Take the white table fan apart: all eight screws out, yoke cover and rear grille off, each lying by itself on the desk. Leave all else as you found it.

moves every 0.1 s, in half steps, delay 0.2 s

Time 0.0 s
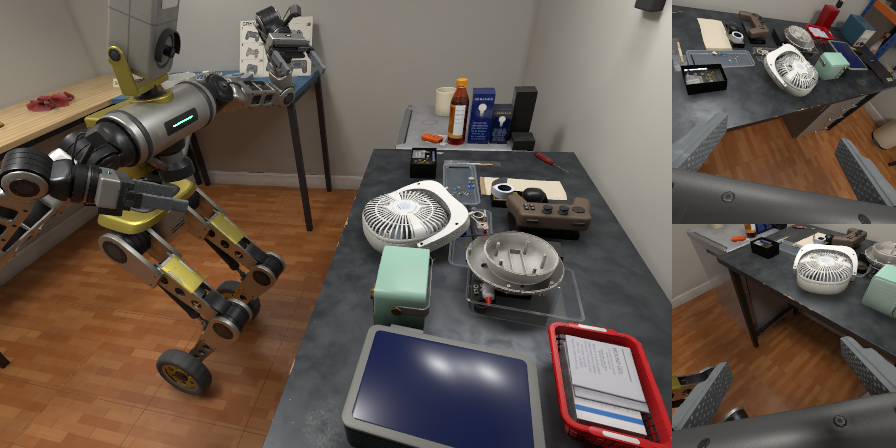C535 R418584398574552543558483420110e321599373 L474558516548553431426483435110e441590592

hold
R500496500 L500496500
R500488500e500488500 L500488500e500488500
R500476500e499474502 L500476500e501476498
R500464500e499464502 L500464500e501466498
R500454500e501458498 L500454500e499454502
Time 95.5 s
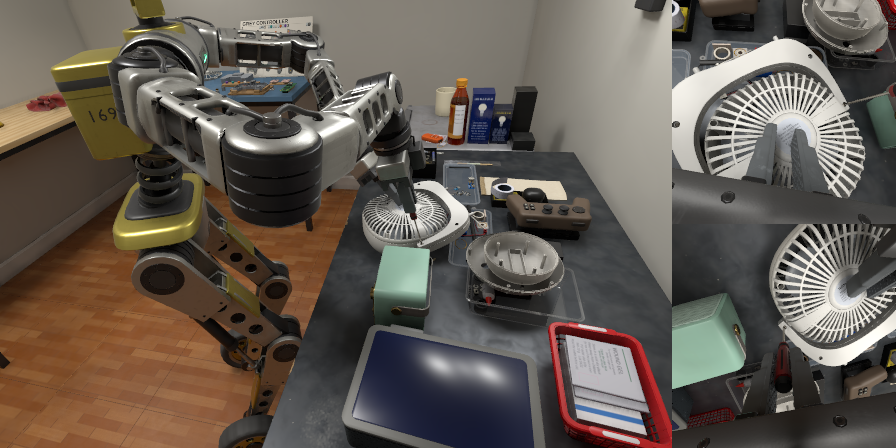C535 R526595394527596506534485593014e482538325 L528610423558573465448500414016e476545507

R501502498533616510500
R500502500531616509500e500502500
R500502500532616507500
R502502501532616507500
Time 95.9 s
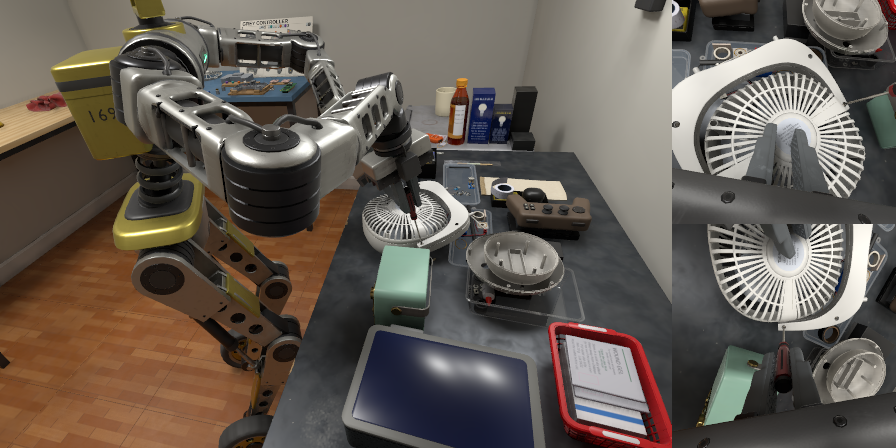C535 R526595394526596507592473530014e481540325 L528610423558573465448500414016e476545507

R500502500533618510500
R500502500533618510500
R500502500531616509500
R502502501532616507500e498504499
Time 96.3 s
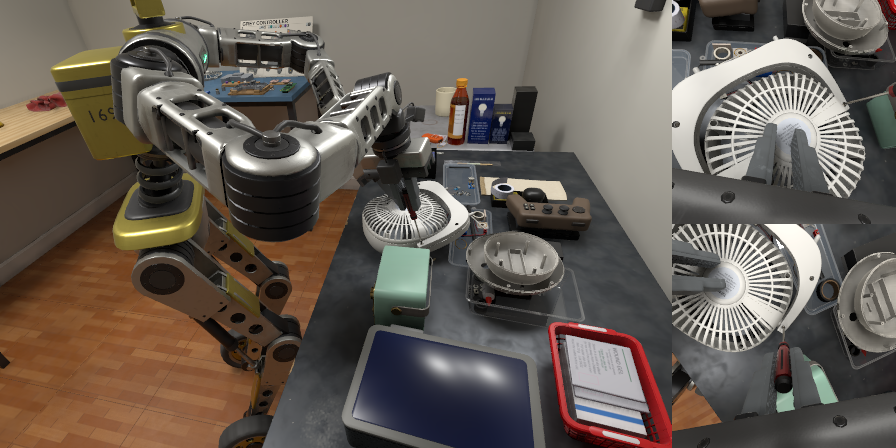C535 R525595394526596507581482444014e481542325 L528610423558573465448500414016e476545507

R502502501532616507500
R502502501533616510500
R502502501533616510500
R502500501533616510500
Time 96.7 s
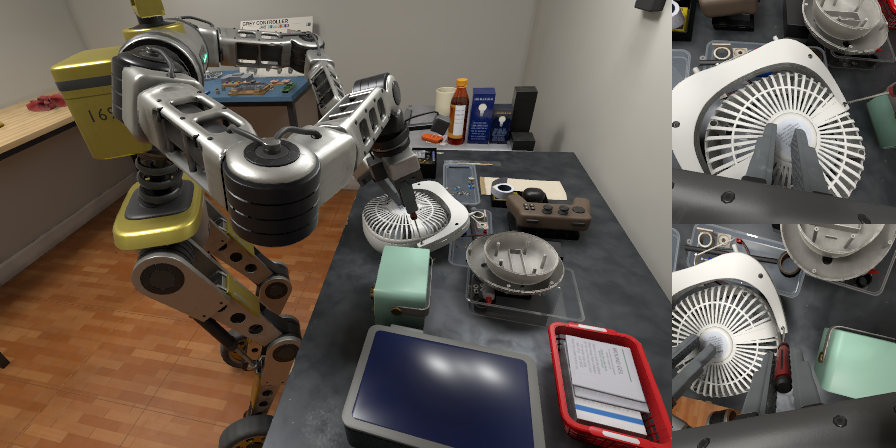C535 R525596394527596507509504401014e481543325 L528610423558573465448500414016e476545507

R502502501531616509500
R503502500531618509500e502506504
R503502500532618507500
R503504500531608509500
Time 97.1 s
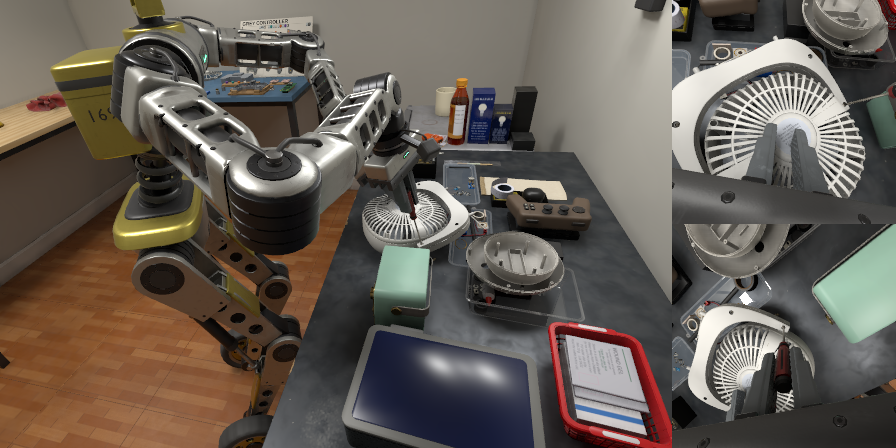C535 R525596395527596507431524432014e481546325 L528610423558573465448500414016e476545507

R502510501521568506500
R502512501
R500512503500504500500
R502512501
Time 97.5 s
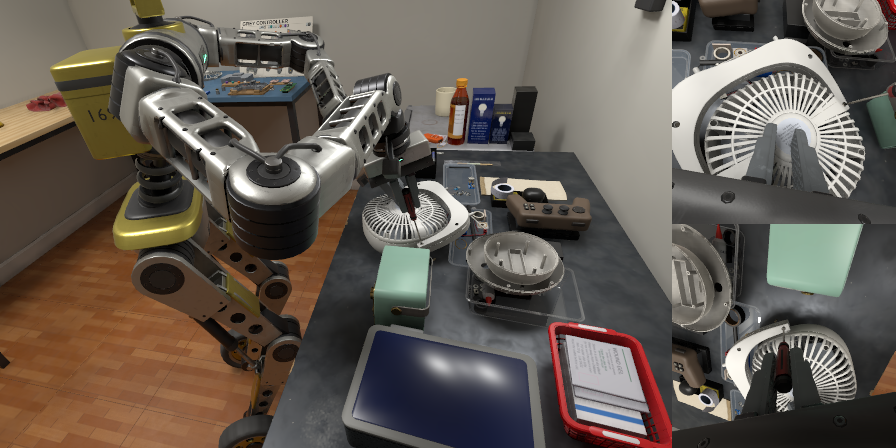C535 R525596394527596507404528490014e480548325 L528610423558573465448500414016e476545507

hold
hold
R503506500
R504500501500498503500
hold
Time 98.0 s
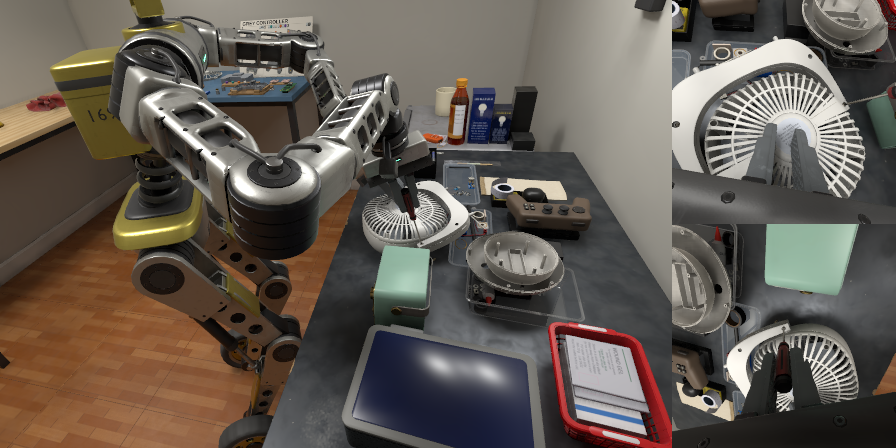C535 R525596395528596506405528491014e480548326 L528610423558573465448500414016e476545507

R504502501499492502500
R500506500488454496500
R498510499476412492500
R498510499470394493500
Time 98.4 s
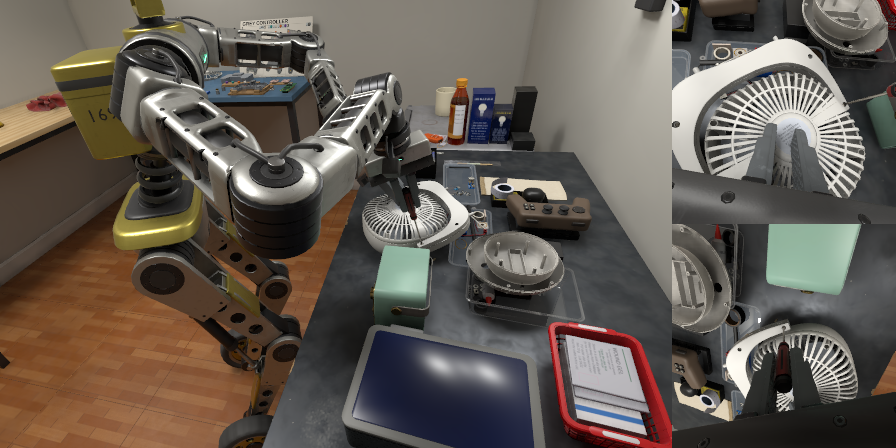C535 R526596395526596507404527489014e481548326 L528610423558573465448500414016e476545507

R498510499471398495500e503488500
R500510500481434498500
hold
R501510498499494502500
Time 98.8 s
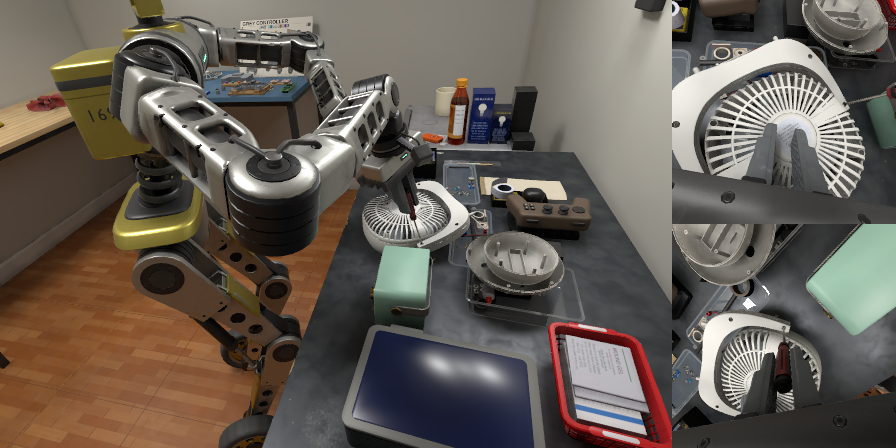C535 R525596395528596507430525433014e481546325 L528610423558573465448500414016e476545507

hold
R501510498500500503500
R501510498498494503500
R501510498487456500500
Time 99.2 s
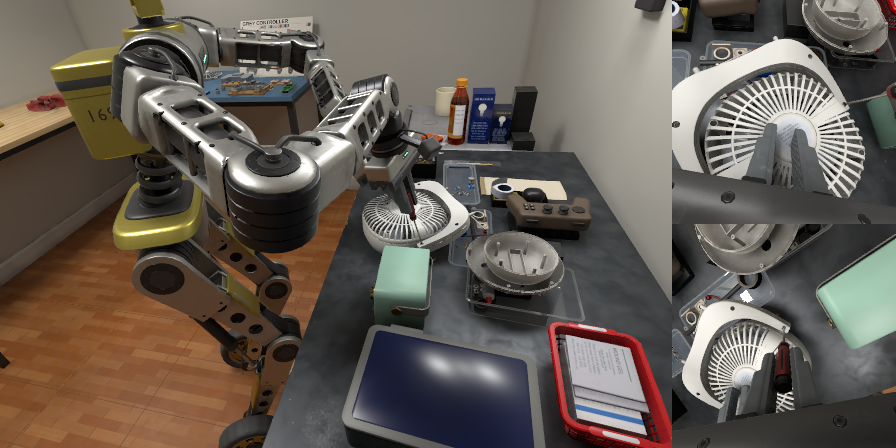C535 R525596395528596507446521419014e481545325 L528610423558573465448500414016e476545507

R501512498475416496500
R501512498471396495500
R501512498471392495500
R501512498471392495500
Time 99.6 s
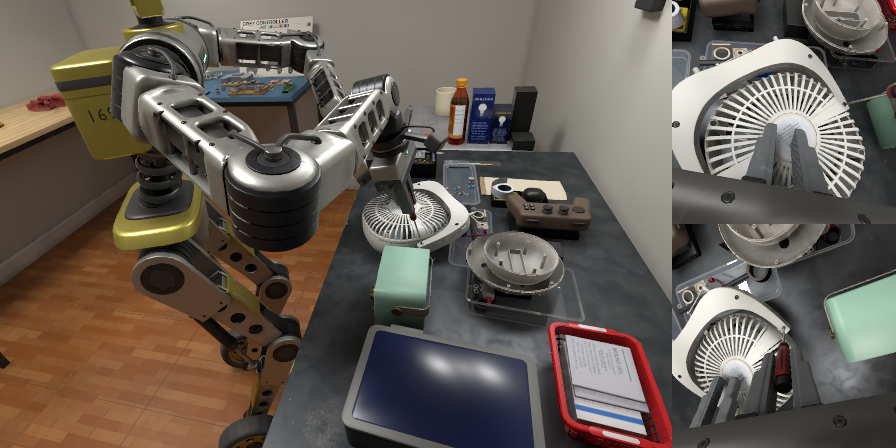C535 R525596395527596506464516408014e481545325 L528610423558573465448500414016e476545507

R501512498469392494500e501490498
R501512498469390494500e503484500
R501510498469390494500e500492497
R503510500471392495500e502496501
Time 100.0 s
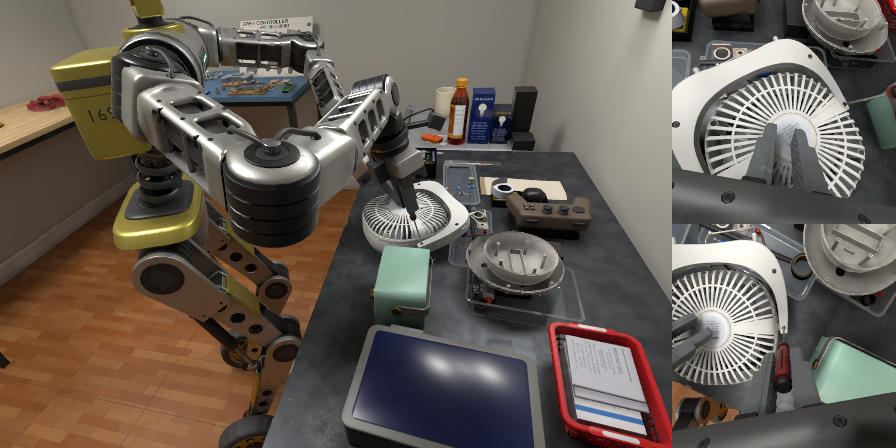C535 R525596394528596506549491413014e481543325 L528610423558573465448500414016e476545507

R503510500471392495500e502494501
R503510500469392494500e503492502
R503510500469392494500
R503510500469392494500
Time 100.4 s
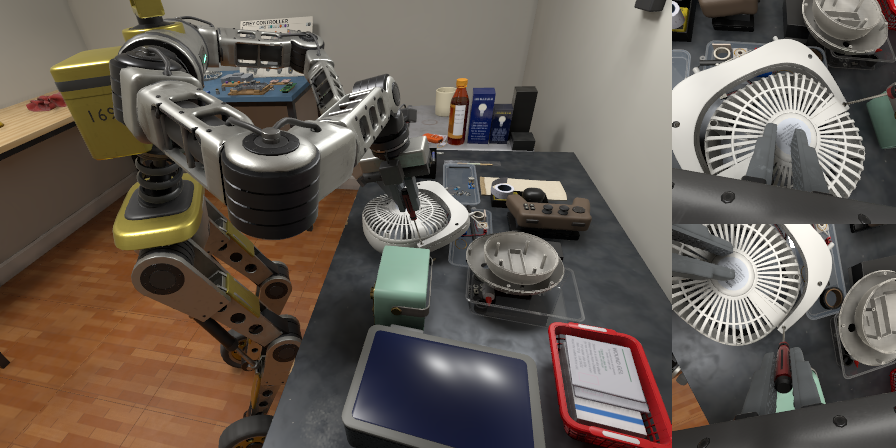C535 R525596394527596507594475478014e481541325 L528610423558573465448500414016e476545507

R503510500469392494500
R503510500469390494500
R503510500469392494500
R502510501469392494500
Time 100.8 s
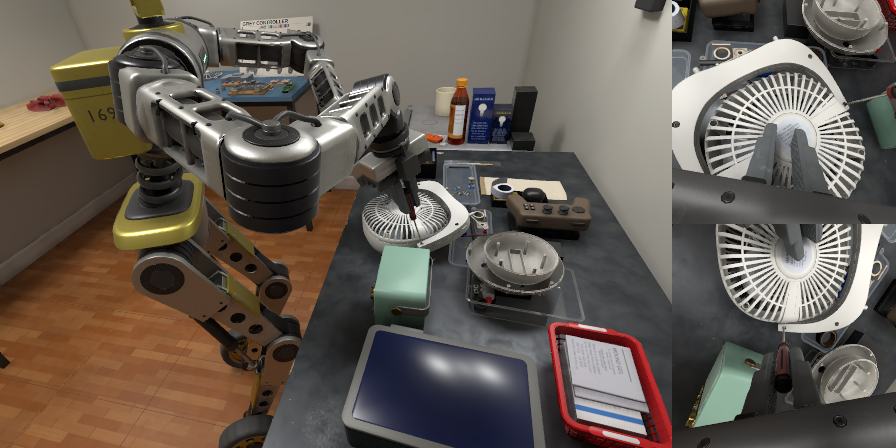C535 R526596394528596507578474557014e481539325 L528610423558573465448500414016e476545507

R502510501471398495500
R503510500481436498500e505490504
R503510500494476501500
hold
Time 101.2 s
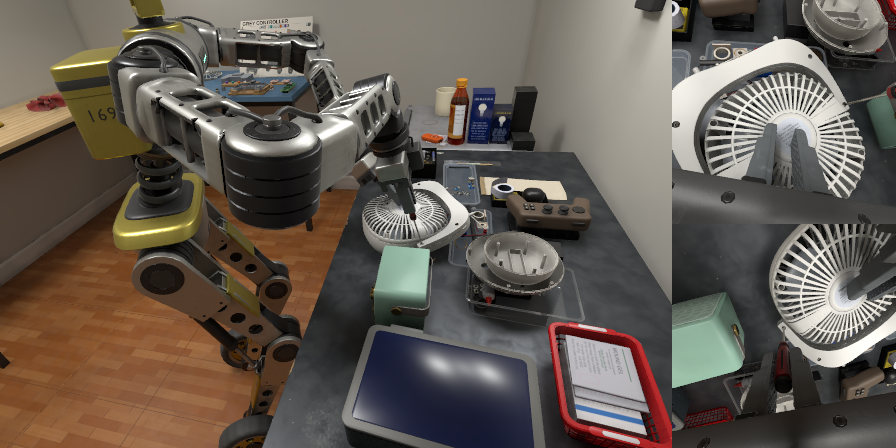C535 R526596394528596506513490599014e482539325 L528610423558573465448500414016e476545507

hold
R497492498 L500494503
R492470497 L502472511502496501500
R488446499 L508464546498490493500
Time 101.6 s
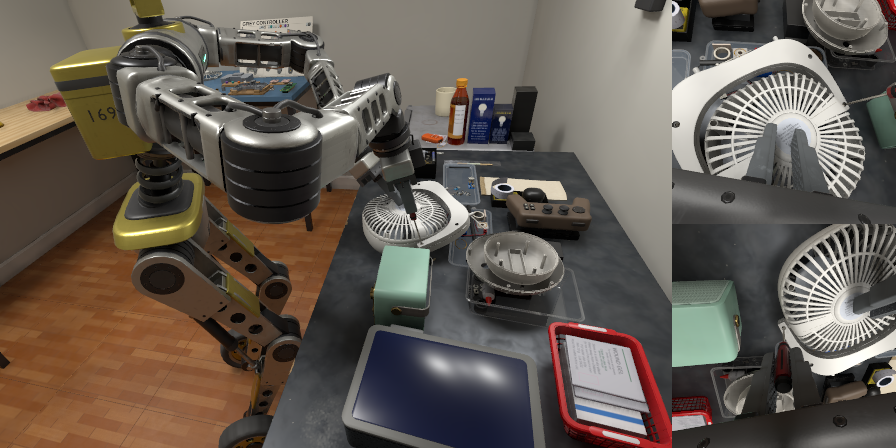C535 R526596394527596507502492600014e482537325 L528610423558573465448500414016e476545507

R484438501500504500500 L510478580494486485500
R490448517500518503500 L515492602492482481500
R497460538504538505500 L516498608492482481500
R507478563508562506500 L518500609492482481500
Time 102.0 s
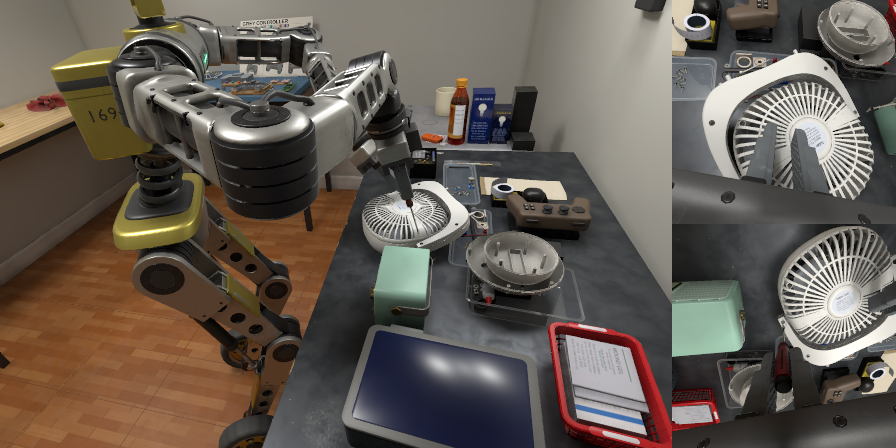C535 R523586394527596507503492600014e481534324 L529604432564570468454501411016e474543515

R514492584510580507500 L516506605492482481500
R517500596511590508500 L515532586492484484500
R517500600511594508500 L516558562494488488500
R518500602511596508500e550500616 L513576532498492493500
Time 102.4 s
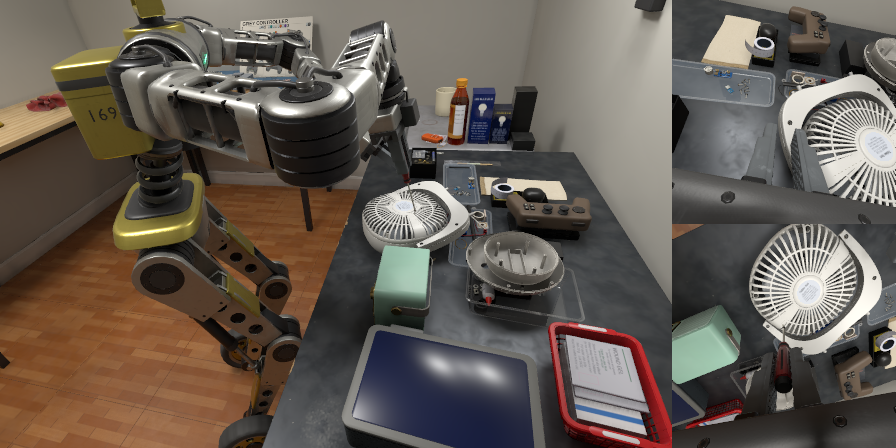C535 R525581406524597501544489589014e493534337 L533604455577558473467501406016e463548532

R517500603511596508500e537500611 L510584510
R517500603512594507500e527500611 L507580498
R515500602514594508500 L505568496
R517500603514596508500 L503542500
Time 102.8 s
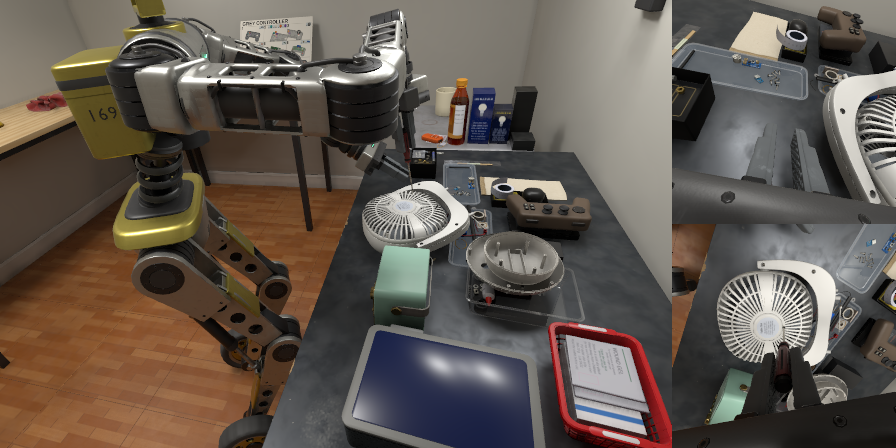C535 R529580428515599494592489538014e504534362 L536619464582553477473500404016e457560533

R517498603512594507500
R514502594510584507500
R514510578509570504500
R510538553508550503500
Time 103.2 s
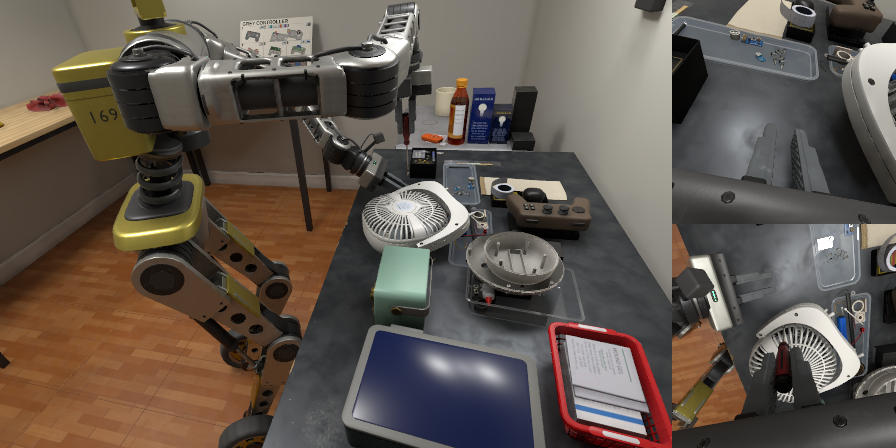C535 R532580450504600496595494469014e506535385 L536629463582553477473500404016e457566530

R509564532506532502500
R505580514
R502582504
R500572500
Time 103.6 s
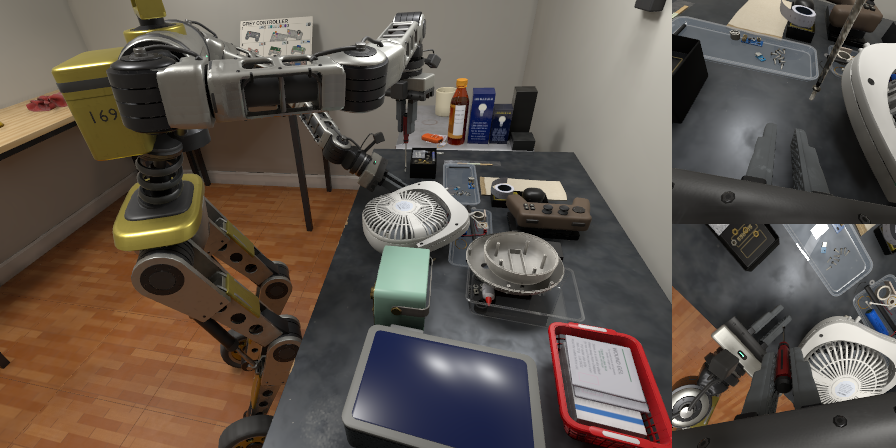C535 R534588463500600500576500434014e504538398 L536629463582553477473500404016e457566530

R500554500500500500500
R500528500
R500510500 L500500500500500500484
hold
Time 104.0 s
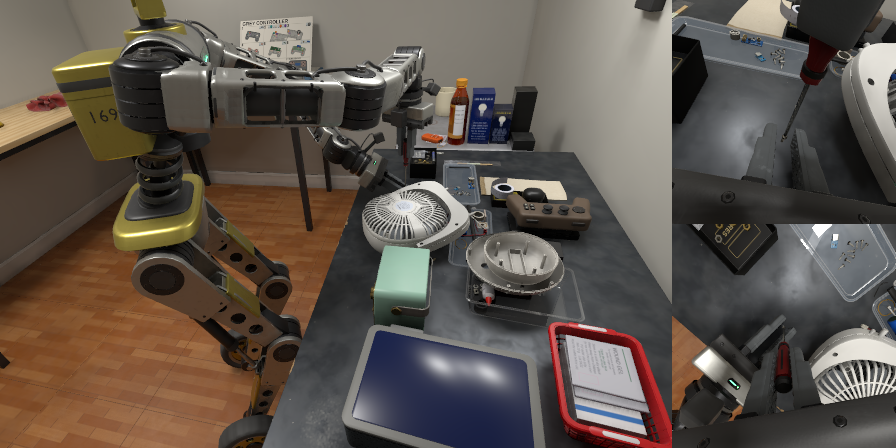C535 R534603464500600500575500433014e503545399 L536629463582553477473500404016e457566530

hold
hold
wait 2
R500468500
R500436500 L500502500500500503500
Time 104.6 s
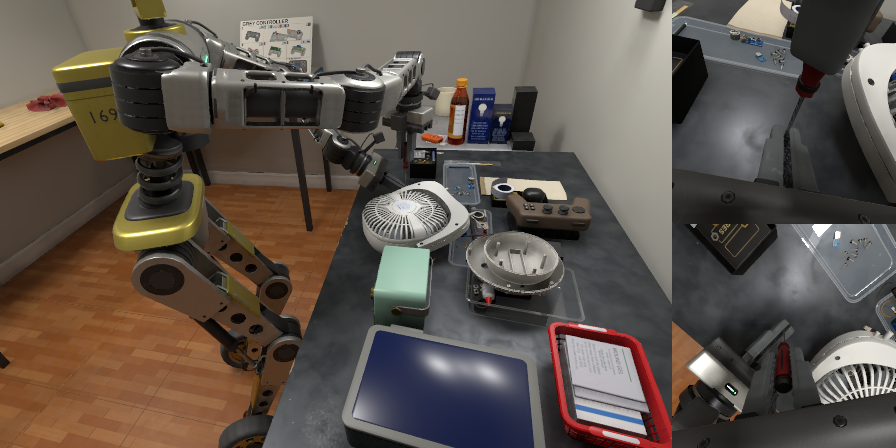C535 R534604464500600500575500433014e503546399 L536628463582553477473500404004e457566530

R501414498500502500500 L500502500505500514500
R500410493500506500500 L500502500508500529500
R503428477503524500500 L500504500511500541500
R505456456507544500500 L500506500514500548500
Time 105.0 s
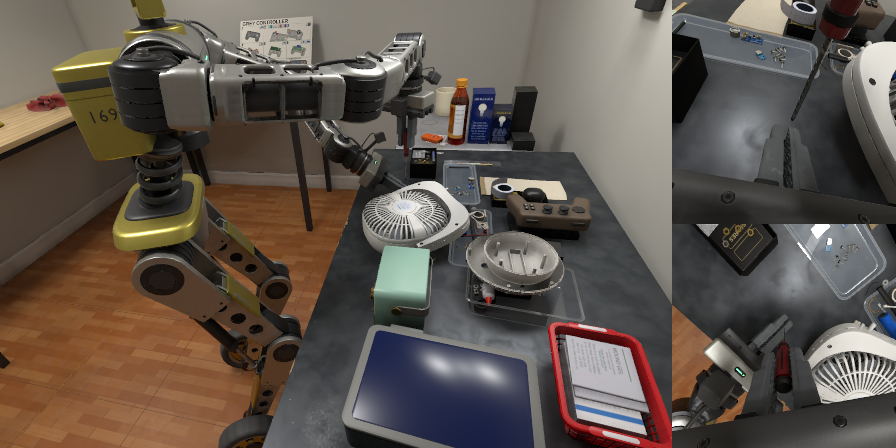C535 R534593463500600500574500433014e504540398 L536629463579557477473500404004e458564530

R510482434510568500500 L497506500514500548500
R512496418513586500500 L497504500512500544500
R513502410513594500500e499526396 L497502500509500534500
R514502405513598500500 L497500500504500521512
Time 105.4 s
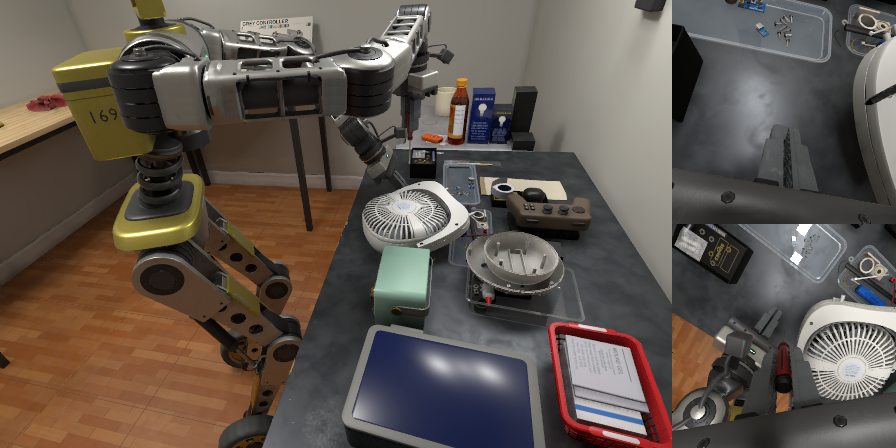C535 R535582455501600505550503413014e506537387 L536629463557580484472500404004e470548523

R513502407513600500500 L497502500502500511500
R513502410514600498500 L498502499
R512502414514598498500 L500498497
R511502416514598501500 L500492500500498497500
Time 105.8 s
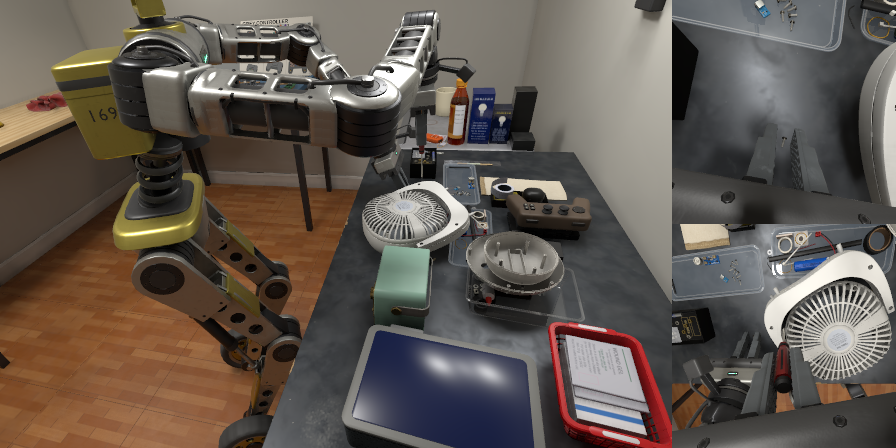C535 R538582435509599512481513403014e504542364 L536630464542590488472500404016e474542517

R512502418514600501500 L499468502499498494500
R512500421514598498500 L497438500496500489500
R510502427511588498500 L495412496495500481500
R508504436510576500500 L493402490492500474500
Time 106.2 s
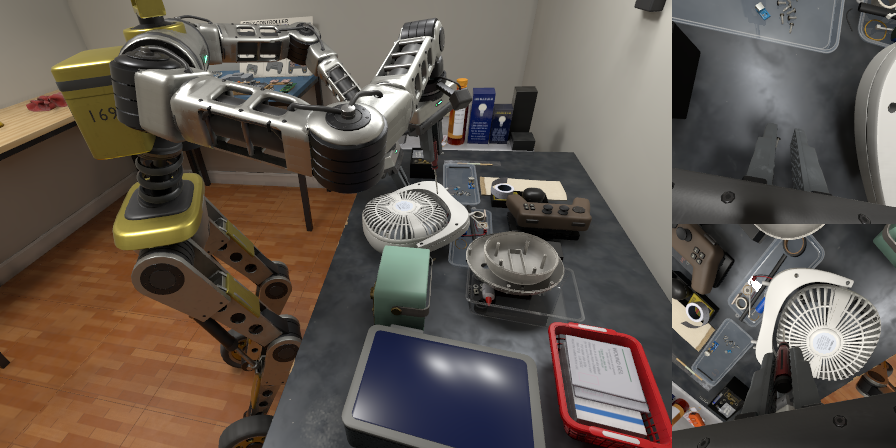C535 R541582416519597512421522443014e498544347 L536627463544589488473500404016e473540518

R509514454507554500500 L487422458494500475500
R509522474506534499500 L481450425495500481500
R507520490503516500500 L479478401496500489500
L480494397498498493500
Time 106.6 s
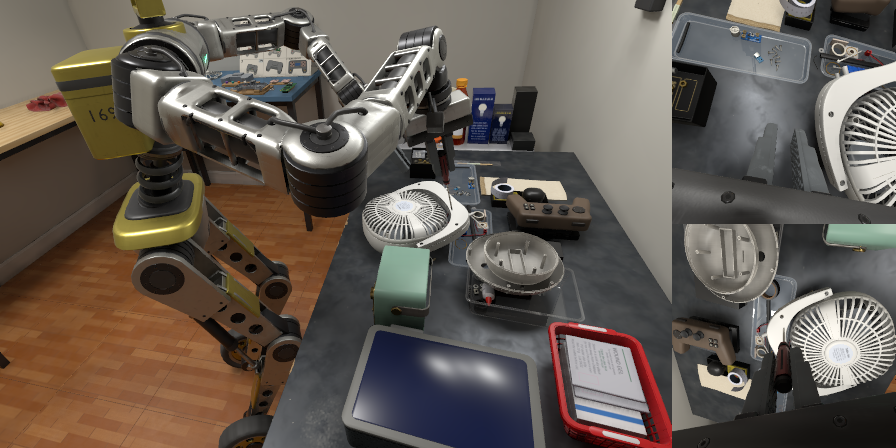C535 R543583403525596507404526494014e492545338 L534608460558580484473500404016e470533525

L479500396499500494500
R500500500 L478502400499500494500
L484514425
L489526454500500497500
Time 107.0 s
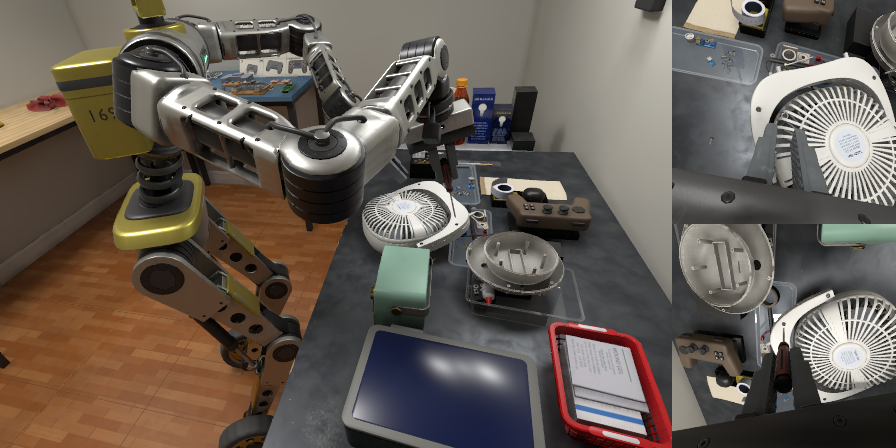C535 R543586402526596507403526502014e492546338 L529605438563576482473500404016e476536512

L496530479
L498528493
L500518500
hold
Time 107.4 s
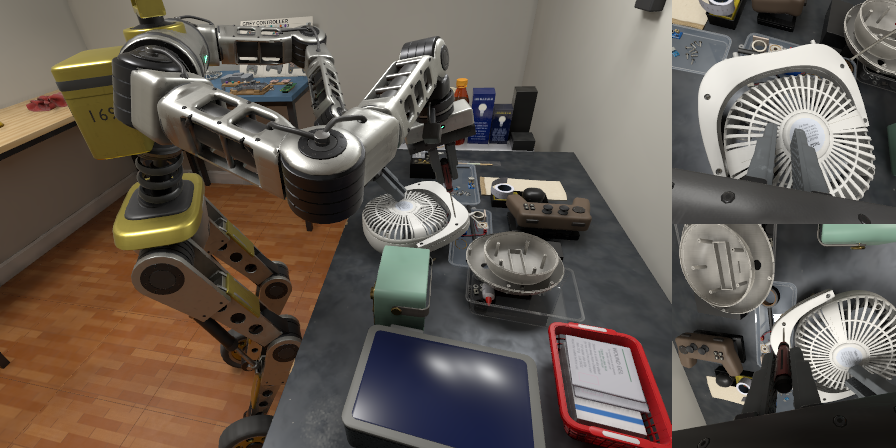C535 R543586402526596507403526501014e492546338 L527610427565574482473500404015e478542502

hold
hold
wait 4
R504502498
hold
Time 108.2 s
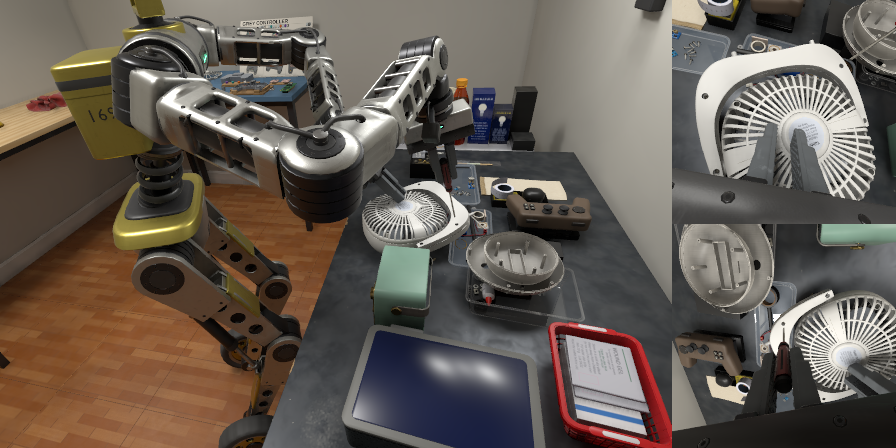C535 R543586402526596507403526501014e492546338 L527610427566573482473500404015e478542502

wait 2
R502504501
R503508500
R503512500
R506512499
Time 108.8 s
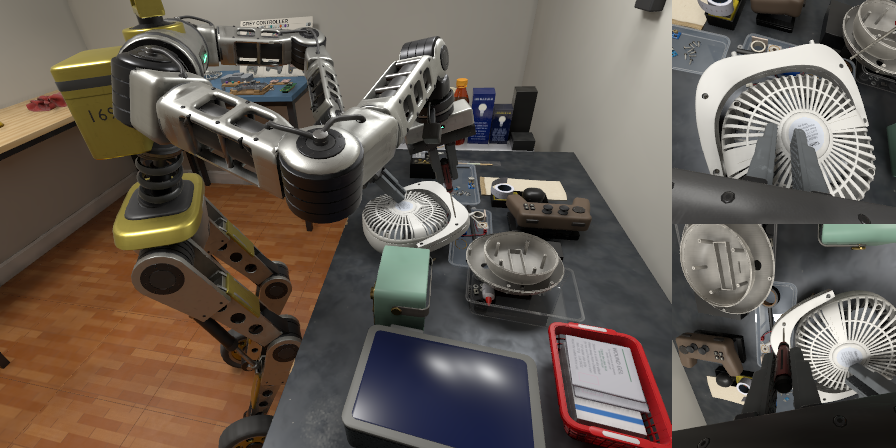C535 R543586402526596507403526501014e492546338 L527610427566573482473500404015e478542502

R506512499
R504512501
R504512501
R504512501
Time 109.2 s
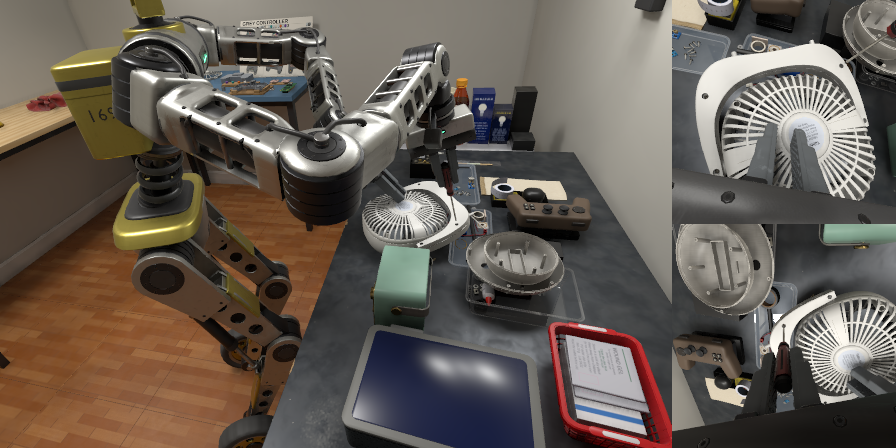C535 R544588402526596507403526501014e492547338 L527610427566573482473500404015e478542502

R504512501
R504510501
R506508499499500502500
R507506500498500506500
